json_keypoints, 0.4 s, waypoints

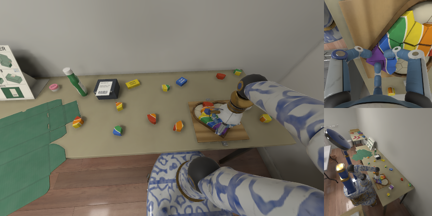R 254 -136 35, 0 0 -100, 80 -60 0, 31, tips 0 -24 132, 20 12 133, -20 11 133. Base. Camera 13 146 535, 59 -4 -81, -6 -100 0
{"arm": {"points": [254.0, -135.9, 155.2, 233.2, -120.7, 35.3, 274.0, -150.9, 35.1], "thumb": [0.0, -23.8, 132.4], "index": [20.0, 11.5, 132.6], "middle": [-20.4, 11.2, 132.8]}, "base": [0.0, 0.0, 0.000]}

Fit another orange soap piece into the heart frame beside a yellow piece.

{"arm": {"points": [259.8, -113.4, 185.9, 232.5, -92.7, 66.0, 286.2, -134.1, 65.8], "thumb": [0.0, -31.8, 133.4], "index": [28.1, 15.6, 132.7], "middle": [-27.5, 16.3, 132.9]}, "base": [0.0, 0.1, 0.000]}
